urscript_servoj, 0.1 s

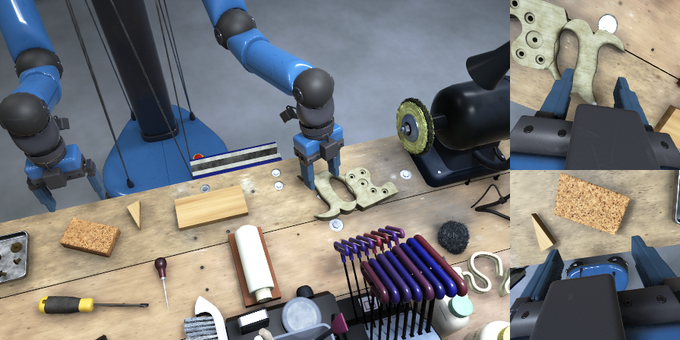R joints -8 34 89 0 -111 8, 641 -132 93, 21 3 -98, 1 -100 -3, 94. L joints 16 43 68 0 -91 1, 715 394 76, 33 9 -94, 28 -96 0, 56. Torso joints 706. Camera 1134 128 837, -52 14 -84, 26 97 0
servoj([-0.1470, 0.5903, 1.5570, 0.0012, -1.9316, 0.1453]) # right
rq_move(0) # right
servoj([0.2725, 0.7462, 1.1894, -0.0037, -1.5888, 0.0109]) # left
rq_move(102) # left
set_torso([0.706])

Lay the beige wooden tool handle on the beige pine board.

servoj([0.2941, 0.7736, 1.1304, 0.0033, -1.5545, -0.0109]) # left
